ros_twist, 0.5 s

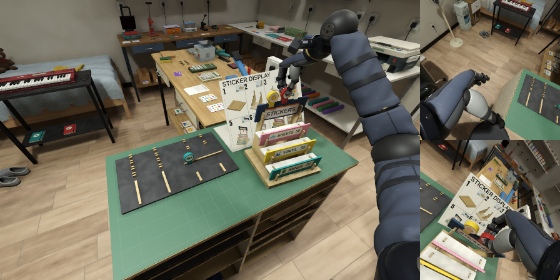R 593 -467 286, -2 -6 -100, 100 4 -2, 7, tips 14 34 124, 23 56 125, 3 55 125, -10 43 56, -22 42 51. L 375 333 361, 24 -58 -78, -59 -72 36, 96, tips 15 12 123, 21 -106 124, 4 -106 125, -13 -107 122, -28 -104 102. Base. Head -20 41. Camera 129 -29 573, 71 -25 -66, -34 -94 0

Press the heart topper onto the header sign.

right_twist: {linear: {x: 0.000, y: -0.001, z: -0.017}, angular: {x: 0.00, y: 0.00, z: 0.00}}
right_gripper: {position: 0.000}
right_thumb: {thumb_x: 0.004, thumb_y: 0.023, thumb_z: -0.019}
right_index: {index_x: -0.003, index_y: -0.013, index_z: -0.006}
right_middle: {middle_x: -0.001, middle_y: -0.012, middle_z: -0.010}
right_ring: {ring_x: 0.000, ring_y: 0.000, ring_z: 0.000}
right_little: {little_x: 0.000, little_y: 0.000, little_z: 0.000}
left_twist: {linear: {x: 0.000, y: 0.000, z: 0.000}, angular: {x: 0.00, y: 0.00, z: 0.00}}
left_gripper: {position: 0.096}
left_thumb: {thumb_x: 0.000, thumb_y: 0.000, thumb_z: 0.000}
left_index: {index_x: 0.000, index_y: 0.000, index_z: 0.000}
left_middle: {middle_x: 0.000, middle_y: 0.000, middle_z: 0.000}
left_ring: {ring_x: 0.000, ring_y: 0.000, ring_z: 0.000}
left_little: {little_x: 0.000, little_y: 0.000, little_z: 0.000}
cmd_vel: {linear: {x: 0.000, y: 0.000}, angular: {z: 0.000}}
head: {pan: 0.00, tilt: 0.00}
